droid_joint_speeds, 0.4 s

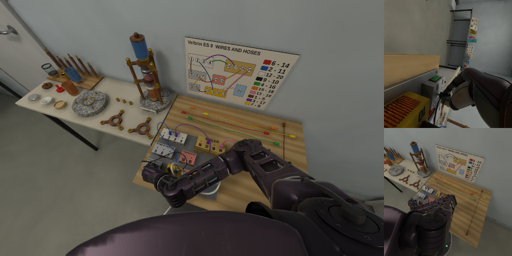R joints 44 13 -111 116 -22 -70 18, 314 136 61, 77 0 -64, 0 100 0, 0, tips 11 31 104, 13 50 106, 5 38 53, -8 36 47, -18 35 43. Torso joints 719. Base. Head -5 57. Camera 118 -7 646, 54 -4 -84, -8 -100 0

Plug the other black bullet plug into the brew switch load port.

[0.00, 0.01, 0.00, 0.00, 0.00, 0.01, 0.00, 1.00, 0.000, 0.000, 0.000, 0.000, 0.000, 0.000, 0.000, 0.000, 0.000, 0.000, 0.000, 0.000, 0.000, 0.000, 0.000, 0.000, 0.000, 0.000, 0.000, 0.00, 0.00]
